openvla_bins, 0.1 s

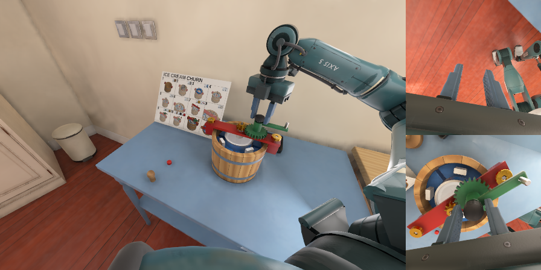R 185 -58 466, 0 78 63, 68 46 -57, 36. L -444 108 235, 0 78 63, 100 3 -4, 34. Base. Head -23 39. Camera 505, 0 -78 -63

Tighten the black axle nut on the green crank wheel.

128 128 128 128 127 127 42 128 128 128 128 128 128 79 128 128 128 128 128
